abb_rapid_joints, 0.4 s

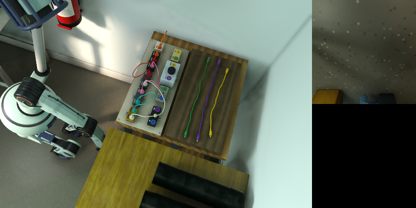R joints 0 113 47 -2 -2 -58, 378 2 18, 15 0 -99, 49 87 8, 142, tips 0 -111 126, 98 56 127, -71 41 147. Torso joints 19. Base. Camera 723 -472 2196, -7 43 -90, 95 31 8
MoveAbsJ [-0.1,112.9,46.6,-2.1,-2.3,-57.8], vmax, fine, tool0;
g_MoveTo 142.1;
Set_thumb [0.0,-111.4,126.1];
Set_index [97.7,56.3,126.8];
Set_middle [-70.9,41.1,147.0];
Set_torso [19.4];
Set_base [0.0,0.0,0.0];

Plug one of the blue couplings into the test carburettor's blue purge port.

MoveAbsJ [-0.1,113.2,46.0,-2.7,-1.8,-57.2], vmax, fine, tool0;
Set_thumb [0.0,-111.7,125.8];
Set_index [97.8,56.2,126.7];
Set_middle [-70.9,41.0,147.1];
Set_base [5.1,0.3,0.0];
